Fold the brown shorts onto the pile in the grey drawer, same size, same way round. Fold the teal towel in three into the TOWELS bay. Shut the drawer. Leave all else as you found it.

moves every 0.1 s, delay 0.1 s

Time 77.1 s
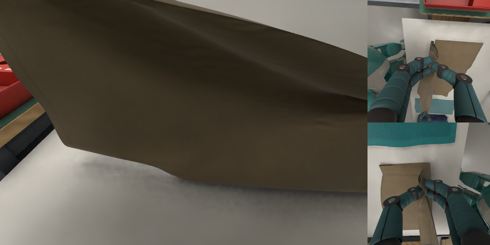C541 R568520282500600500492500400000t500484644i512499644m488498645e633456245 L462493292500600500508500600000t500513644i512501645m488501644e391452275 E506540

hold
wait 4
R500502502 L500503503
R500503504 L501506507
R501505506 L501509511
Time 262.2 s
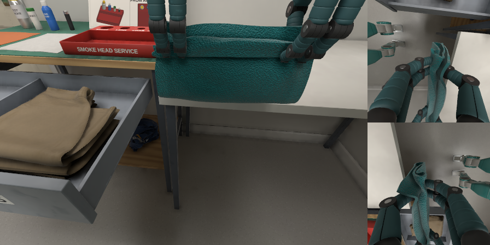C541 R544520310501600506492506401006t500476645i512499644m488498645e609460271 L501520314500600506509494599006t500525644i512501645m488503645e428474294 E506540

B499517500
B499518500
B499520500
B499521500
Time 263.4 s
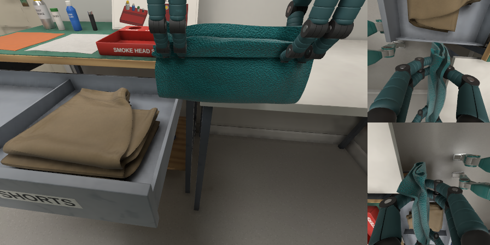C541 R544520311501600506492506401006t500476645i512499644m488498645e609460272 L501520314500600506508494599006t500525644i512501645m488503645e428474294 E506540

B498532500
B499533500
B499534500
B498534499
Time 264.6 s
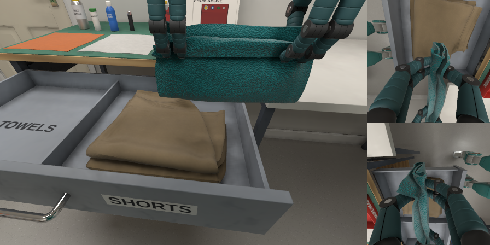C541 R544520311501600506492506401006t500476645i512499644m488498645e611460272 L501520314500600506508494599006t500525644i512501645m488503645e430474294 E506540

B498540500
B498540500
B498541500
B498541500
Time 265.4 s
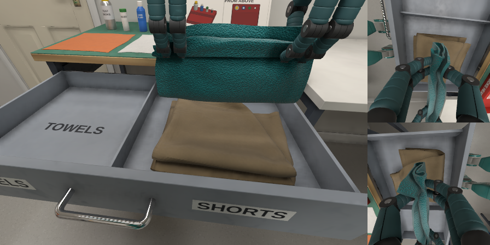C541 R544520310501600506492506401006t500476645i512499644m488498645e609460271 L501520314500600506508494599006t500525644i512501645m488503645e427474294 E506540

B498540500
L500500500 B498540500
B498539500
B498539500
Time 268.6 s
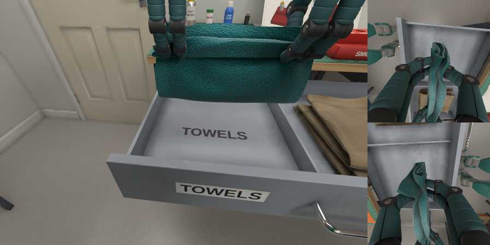C541 R544520311501600506492506401006t500476645i512499644m488498645e609460272 L501520314500600506508494599006t500525644i512501645m488503645e428474295 E506540

B500504500
B500503500
hold
hold
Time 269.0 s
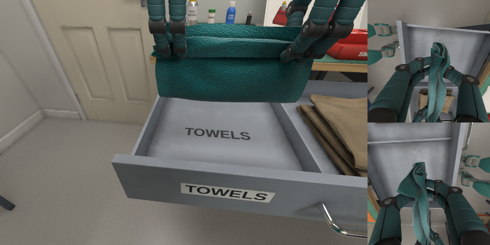C541 R544520311501600506492506401006t500476645i512499644m488498645e609460272 L501520314500600506508494599006t500525644i512501645m488503645e428474294 E506540

hold
hold
R500500500
hold
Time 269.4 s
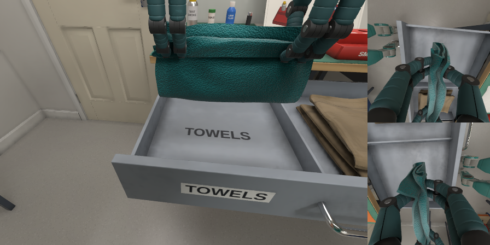C541 R544520311501600506492506401006t500476645i512499644m488498645e609460272 L501520314500600506508494599006t500525644i512501645m488503645e427474294 E506540

hold
hold
hold
hold
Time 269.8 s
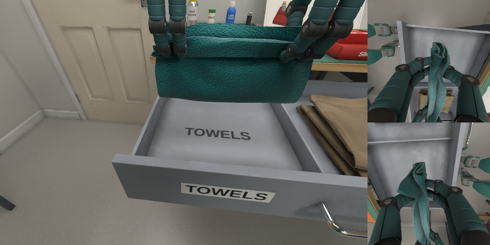C541 R544520311501600506492506401006t500476645i512499644m488498645e609460272 L501520314500600506508494599006t500525644i512501645m488503645e428474294 E506540

hold
L500500500
hold
R501502502 L501502502
R502505505 L501505505
R503509509501500500500 L502509510
R503512514 L503512514501500500500
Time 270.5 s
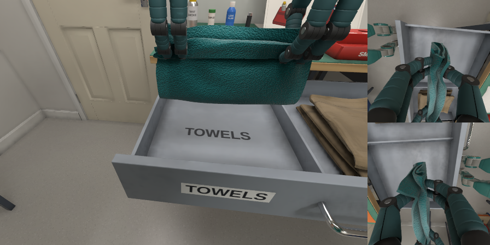C541 R544521312501600506492506401006t500476645i512499644m488498645e609461272 L501521315500600506508494599006t500525644i512501645m488503645e428474295 E506540

R504514516501500500500 L504514515
R504514516501500500500 L504515515502500500500
R504514516502500500500 L504514516
R504514516 L504514516
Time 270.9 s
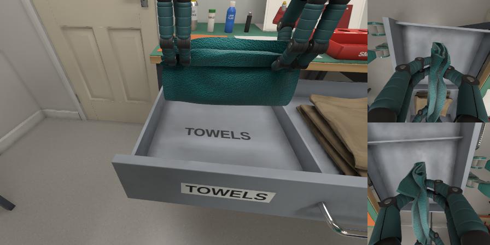C541 R546527319501600507492507401006t500476645i512499644m488498645e607465273 L503528323500600508509492599006t500525644i512501645m488503645e431477295 E506540

R504514515501500500500 L504514516501500499500
R504515515502500500500 L504514516502500499500t500476491
R504515516 L504514516
R504514516 L504514515
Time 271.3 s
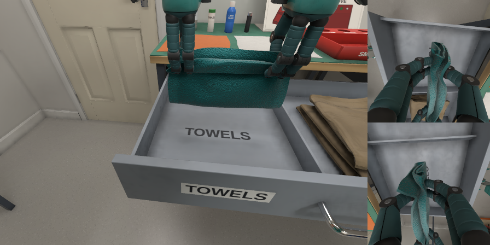C541 R547534326501600509492509401006t500476645i512499644m488498645e605468274 L504534330501600509509491599006t500525644i512501645m488503645e435480295 E506540

R504514516502500500500 L504515515501500500500
R504514515 L504515516502500500500
R504514515 L504514516
R504514516502500500500 L504514516
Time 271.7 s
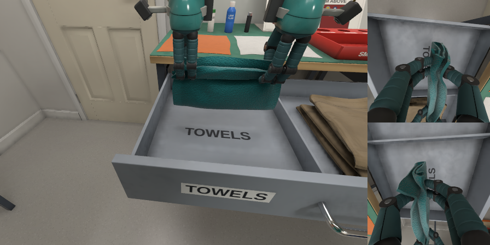C541 R549540333501599511492511401006t500476645i512499644m488497645e602472276 L506540337501599511509489599006t500525644i512501645m488503645e440482295 E506540

R503515514 L504515514502499499500
R503517511502500500500 L503517511
R501519510502500500500 L502519510502500500500
R502519509503500500500 L502519509503500500500
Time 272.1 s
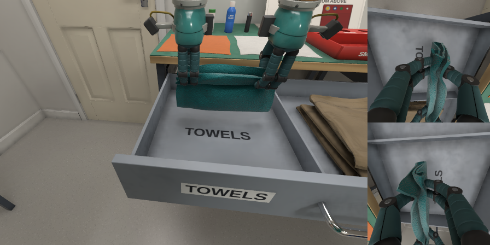C541 R550547339501599513492513401006t500475645i512499644m488497645e599476277 L508547343501599512508487599006t500525644i512501645m488503645e444485294 E506540

R502519509 L502519509503500500500
R502519509502501500500 L502519509502500499500
R501519506502501500500 L501520506502500499500
R500518500502500500500 L501518500502500500500
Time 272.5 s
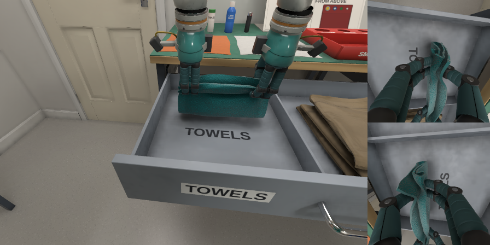C541 R551555342501599515492515402006t500475645i512499644m488497645e597480277 L508555346501599515508485598006t500525644i512501645m488503645e447488293 E506540

R500517494502500500500 L500517494502500500500
R499516488502500500500 L499516488502500500500
R499516485 L498516485
R498516485501500500500 L498516485501500500500
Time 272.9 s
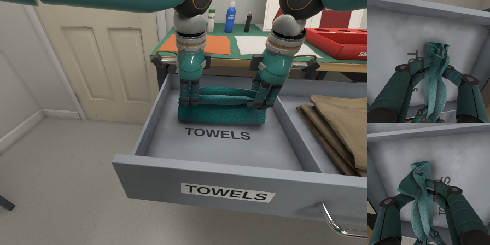C541 R551563340501598518492518402005t500475645i512499644m488497644e598484276 L508563344501598518508482598006t500525644i512501645m488503645e446493292 E506540

R498515484501500500500 L499515484
R499513483 L499513483501500500500
R498511482501500500500 L498511482
R498512481501500500500 L497511482501500499500
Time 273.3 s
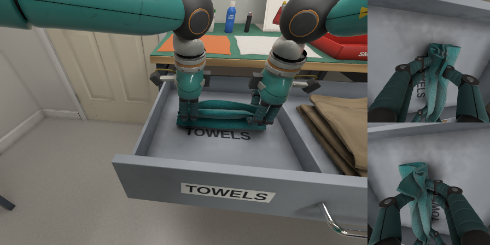C541 R550570332502598519492520402005t500475645i512499644m488497644e602488273 L508570336501598520508480598006t500525644i512501645m488503645e441498290 E506540

R498510484 L498510484e491504498
R499508488 L499508488501500500500
R500504493 L499504493
hold
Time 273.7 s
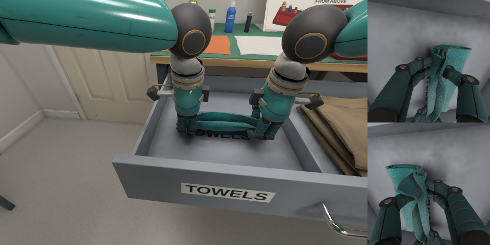C541 R550574327502598520492520402005t500475645i512499644m488497644e603489271 L507573331502598521508479597006t500525644i512501645m488503645e438499289 E506540

R500500500 L500500500
hold
hold
R500500500501500500500
hold
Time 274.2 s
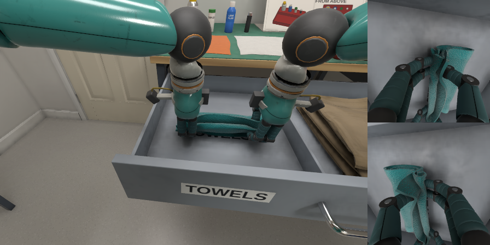C541 R550574326502598520492520402005t500475645i512499644m488497644e604490271 L507574330502598521508479597006t500525644i512501645m488503645e438500289 E506540

hold
hold
R500500498 L500500499
R500500497499500500500t500520492i500495496m500493495 L499500497499500500500t500482493i500507495m500508494
R500500497t500505498i500515502m500515502 L499500497t500496499i500486501m500485501
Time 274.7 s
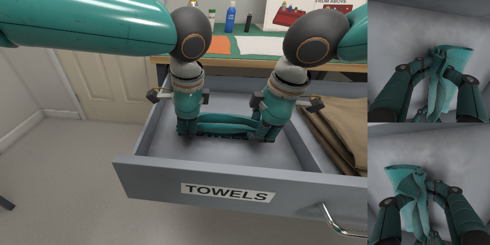C541 R550574325502598521492521403005t500475645i512499644m488497644e604490271 L507574329502598521508479597006t500525644i512501645m488503645e438500289 E506540

R499499497t500491501i500532503m500534503 L499500497t500509501i500469502m500466502
R499499496t500487501m500531502e501496501 L500500496t500513502i500471502
R500500496499500500500t500485501i500527500m500526500 L500499496499500500500t500514501i500473500m500473500
R500499497t500493500i500513499 L499499497t500506501i500486500m500486500
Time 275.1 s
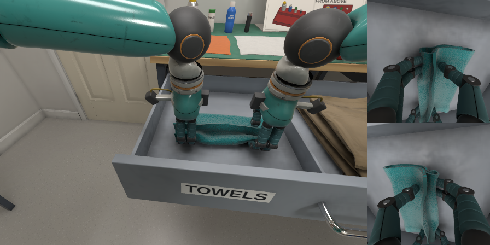C541 R549574324502598520492520402042t500467646i512527647m488526647e604489271 L507574328502598520508480598043t500533646i512474647m488473647e437500289 E506540

R499499497t500498500i500506500m500507500 L499499497t500502500i500494500m500494500
R499500497m500502500 L500500496499500501500
R500500496499500500500 L500500496t500499500
R500500496 L500500497
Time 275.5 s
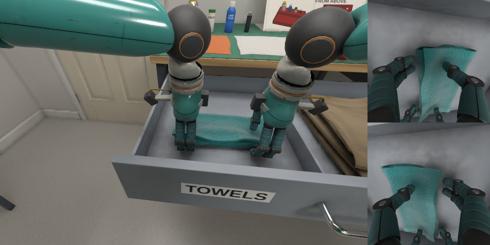C541 R549574322502598519492519402056t500463645i512536647m488536647e605489270 L506574326501598518508482598056t500537646i512464647m488464647e437500289 E506540

R499499497 L500500497
R500500497 L500499497499500500500
R500500497499500500500 L499499497
R500500496 L499499497
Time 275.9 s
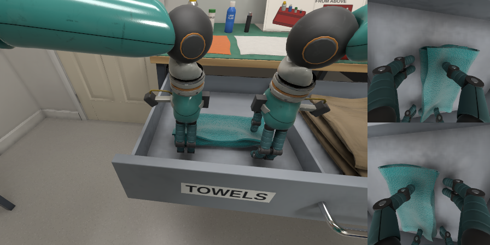C541 R549573321502598518492519402056t500463646i512536647m488536647e605489270 L506573325501598518508482598055t500536646i512464647m488464647e437500289 E506540

R499499496 L500500496499500500500
R499499496 L500500496
R500500497499500500500 L500500496
R500500497 L499500497499500500500
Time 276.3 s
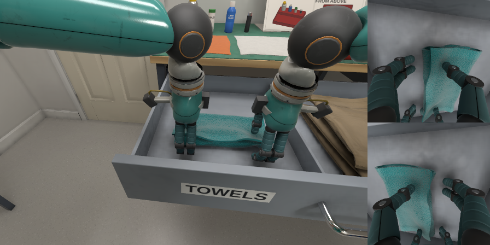C541 R549573319502598517492518402056t500463646i512536647m488536647e606488270 L506573323501599517508483598055t500536646i512464647m488464647e436500289 E506540

R500500497 L499500497
R500499497 L499499497
R500499496499500500500 L500499497
L500500498
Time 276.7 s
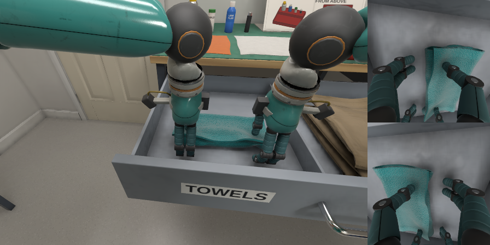C541 R549573318502599517492517402056t500463646i512536647m488536647e606488270 L506573322501599516508484598055t500536646i512464647m488464647e435500288 E506540

hold
hold
hold
R499493499 L499493499
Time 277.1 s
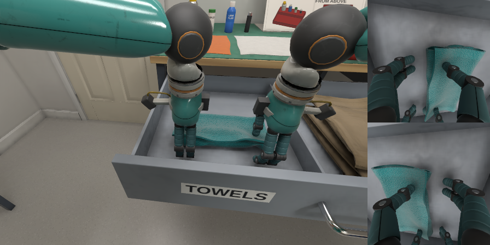C541 R549573317502599516492516402056t500463646i512536647m488536647e606488270 L506573321501599516508484598055t500536646i512464647m488464647e435500288 E506540

R500486498 L499485499
R502478498 L498476498499500500500
R505473495501500500500 L496471497
R511472493502500500500 L491469498
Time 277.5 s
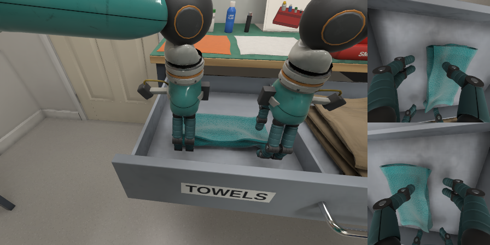C541 R550564316502599517492517402056t500463646i512536647m488536647e610483269 L505563321501599515508485598055t500536646i512464647m488464647e432495290 E506540

R517475491503500500500 L487470498
R520477489504500500500 L486470499
R520477489504500500500 L486471499
R520477490504500499500 L486471499
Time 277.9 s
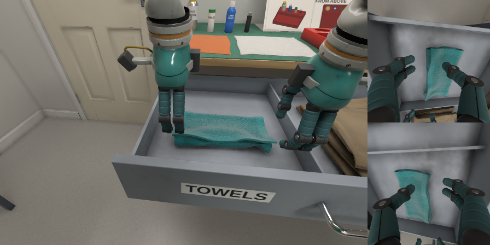C541 R558553312501597523492523403056t500463646i512536647m488536647e619476262 L499550320502599515508485599055t500536646i512464647m488464647e425489291 E506540

R520477490504500499500e519479482 L486470500
R520477490504500500500 L486470499
R520477489504500500500 L486471499500500501500
R520477489504500499500 L486471499
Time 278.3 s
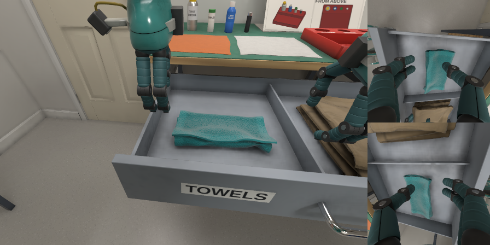C541 R567543307502596529492529405056t500463646i512536647m488536647e628467253 L493537319501599515508485599055t500536646i512464647m488464647e419482291 E506540

R519477490504500499500 L487472499
R516481492503500500500 L489476499
R511487495502500500500 L492484499500500500500
R506494498 L496492500
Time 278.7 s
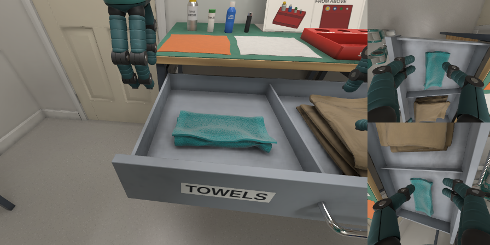C541 R574535304502594534492534406056t500463646i512536647m488536647e633461245 L488527319501599515508485599055t500536646i512464647m488464647e415476290 E506540

R502498500
R500500500 L500500501
hold
L500500500
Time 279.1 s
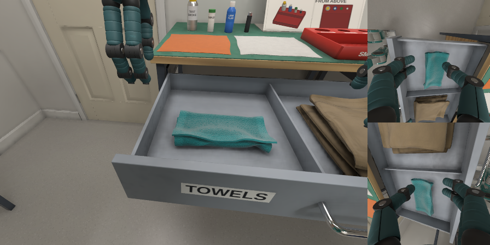C541 R574534304503594534492534406056t500463646i512536647m488536647e634461244 L488526319501599515508485599055t500536646i512464647m488464647e414476290 E506540

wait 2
Re502512498
Re503523496
Re502525495
R501499501501500500500e501524495
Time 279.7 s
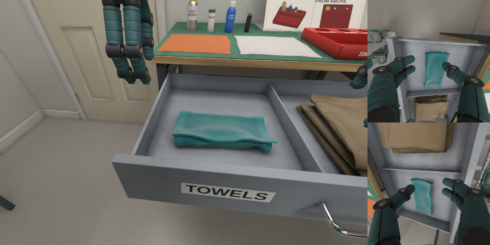C541 R574534304502594533492534406056t500463646i512536647m488536647e634466243 L488526319501599515508485599055t500536646i512464647m488464647e414476290 E506540

Re500526495
R500501500e499528496
Re498528496
Re496530497
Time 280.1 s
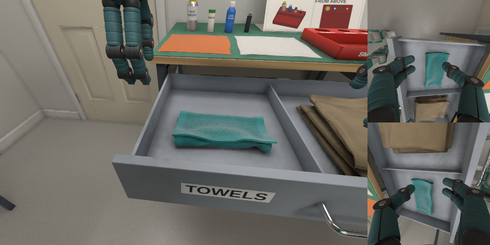C541 R574534304502594534492534406056t500463646i512536647m488536647e634480241 L488526319501599515508485599055t500536646i512464647m488464647e414476290 E506540

Re494531497
R500499501501500499500e492532496
Re490533496
Re488534497
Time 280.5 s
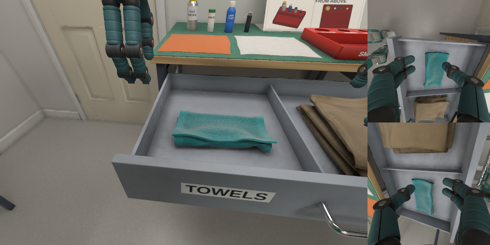C541 R574534304502594534492534406056t500463646i512536647m488536647e632491239 L488526319501599515508485599055t500536646i512464647m488464647e414476290 E506540

R501501500e486535497
Re484534498
Re481533498
R503501497501499500500t500505500i500495500m500495500
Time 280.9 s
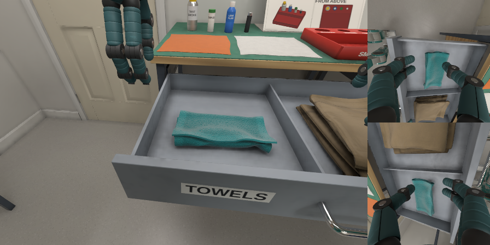C541 R574534304502594534492534406056t500463646i512536647m488536647e624509238 L488526319501599515508485599055t500536646i512464647m488464647e414476290 E506540

R507501492503498500500
R514503485506496500500t500505500i500495500m500495500e520491470
R520503479508494500500t500505500i500495500m500495500e526487453
R524504475509492500500t500505500i500495500m500495500e524487442
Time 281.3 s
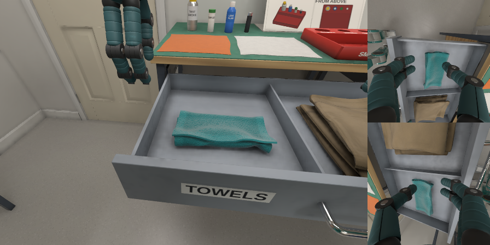C541 R579535299501592540497540408046t500468646i512531647m488531647e631507224 L488526319501599515508485599055t500536646i512464647m488464647e414476290 E506540

R524503474509492500500t500505500i500494500m500495500
R523505474509492500500t500505500i500495500m500495500
R523503475510492501500t500505500i500495500m500495500
R524504474509492501500t500505500i500495500m500495500
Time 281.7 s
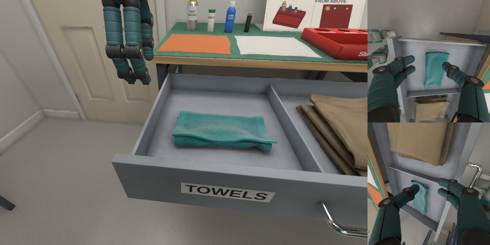C541 R589536289494585552507552415034t500474646i512525647m488525647e638501196 L488526319501599515508485599055t500536646i512464647m488464647e414476290 E506540

R524505474509493500500t500505500i500495500m500495500
R522507475510493501500t500505500i500495500m500495500
R518510477512492503500t500505500i500495500m500495500
R515513478513492503500t500505500i500494500m500495500e476497444
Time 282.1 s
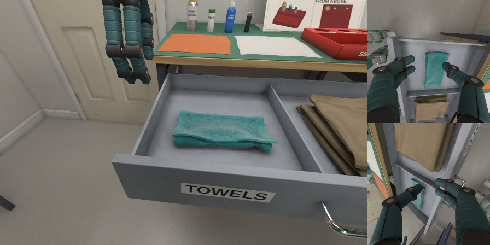C541 R598538279487578561515563423023t500479646i512520647m488520647e635497175 L488526319501599515508485599055t500536646i512464647m488464647e414476290 E506540

R514514478514492504500t500505500i500494500m500495500e476494451
R512513480513493504500t500505500i500494500m500495500e484485463
R512511482511494503500t500505500i500494500m500495500e492480477
R512510485510495502500t500505500i500494500m500495500e491491483
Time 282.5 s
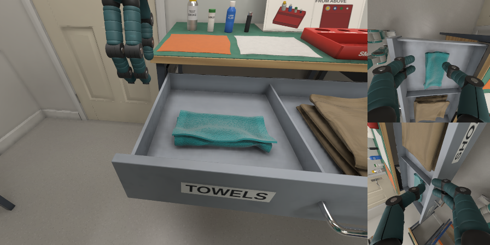C541 R605544269473562574519578441010t500486646i512512647m488513647e626491152 L488526319501599515508485599055t500536646i512464647m488464647e414475290 E506540

R512515487510496502500t500505500i500494500m500495500
R511519489511496502500t500505500i500494500m500495500
R507525496510496502500t500505500m500495500
R502530503508498502500t500504498i500496498m500496498
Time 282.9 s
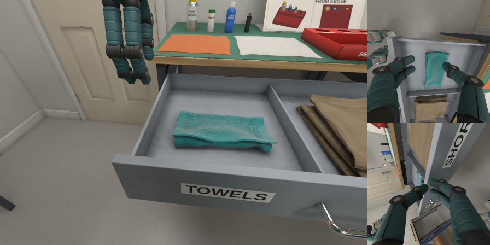C541 R609551264466549580519587455000t500492646i512506647m488508647e614504146 L488527319501599515508485599055t500536646i512464647m488464647e414476290 E506540

R501534507506499502500t500512494i500490495m500490496
R501534508505500502500t500520488i500483491m500484492
R501529507505500502500i500485492
R500522505503500501500t500511495i500491496m500492497
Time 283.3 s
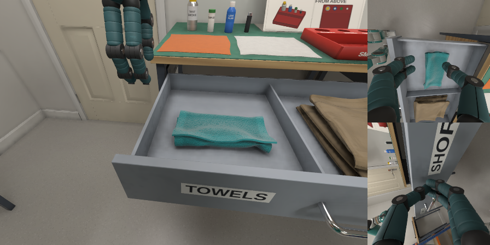C541 R609564266464540584516591463000t500497644i512502646m488503645e607517150 L488527319501599515508485599055t500536646i512464647m488464647e414476290 E506540

R500513503502500500500t500504498i500497498m500498499
Rt500499501i500501501m500502501
Rt500499500
Ri500499500
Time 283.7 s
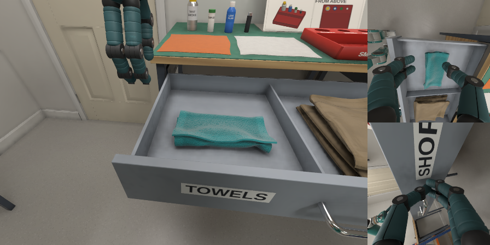C541 R609570268463537585515593467000t500496644i512504646m488504646e602523153 L488526319501599515508485599055t500536646i512464647m488464647e414476290 E506540

hold
R500500502
R501500506499501500500
R502500511
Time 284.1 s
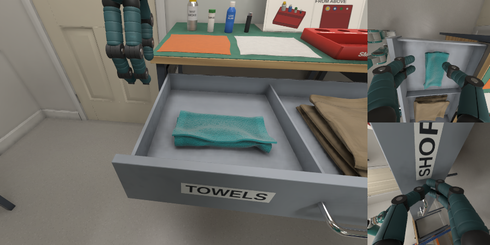C541 R609570269464537585515593466000t500495644i512503646m488504646e603523154 L488526319501599515508485599055t500536646i512464647m488464647e414476290 E506540

R502500515500502500500
R501500516500503500500m500499500
R502498523501503500500
R504498527501502500500i500500501
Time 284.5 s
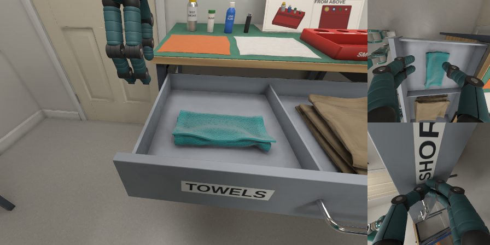C540 R610570274466538586513593464000t500495644i512503645m488504646e605524157 L488526319501599515508485598055t500536646i512464647m488464647e415476291 E506540

R504499528501502500500
R503499527501502499500
R503499526501503499500
R504499526
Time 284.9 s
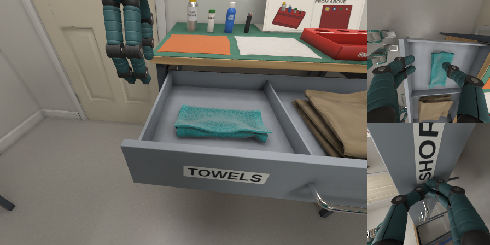C541 R610570282469538587512592464000t500495644i512503645m488504646e608525162 L488526319501599515508485598055t500536646i512464647m488464647e415476291 E506540

R504499526501502500500
R504499527501503500500
R504499526
R504499526501502499500
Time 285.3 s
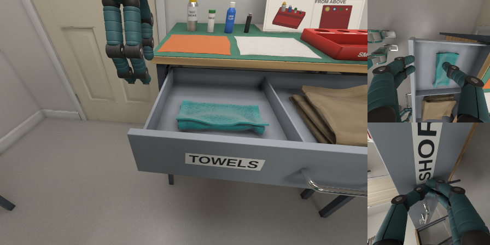C541 R611571289472538588511592463000t500495644i512503644m488504646e611526168 L488526319501599515508485599055t500536646i512464647m488464647e415476291 E506540

R504498526501503499500
R504498526
R504498527501502500500
R504499527501503500500t500506497i500496500m500495498
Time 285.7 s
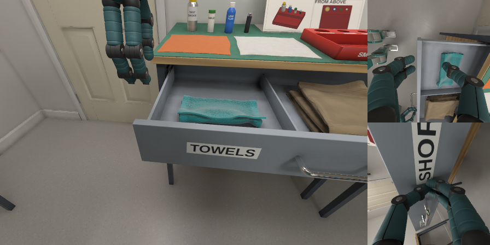C541 R612570296475538589510592463000t500495644i512503644m488504646e614527174 L488526319501599515508485599055t500536646i512464647m488464647e415476291 E506540

R504499526t500516491i500488495m500488493
R504498526501502500500t500522486i500483492m500482490
R504498527501503500500t500521487m500484491
R505497527t500520488i500483493
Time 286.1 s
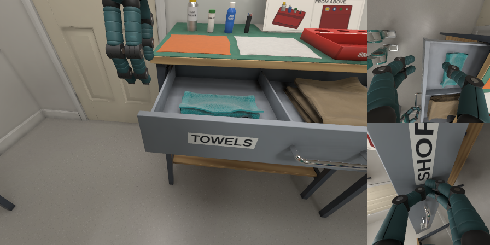C541 R612571304479538590508592462000t500499642i512501643m488501645e617526180 L488526319501599515508485599055t500536646i512464647m488464647e415476291 E506540

R505497527501502499500
R504497527501502499500
R504497527501502500500
R504496527501502500500t500515491i500487495m500488494
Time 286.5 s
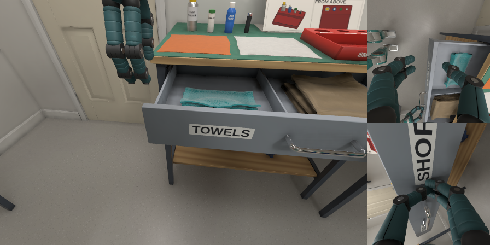C541 R613571311481539590507592462000t500500642i512501643m488501645e619526187 L488526319501599515508485599055t500536646i512464647m488464647e415476291 E506540

R504497527501502499500t500509494i500492497m500493496
R504497524501502499500t500503498i500497500m500498499
R504497521501502500500t500497501i500502503m500503501
R503497516t500497501i500502503
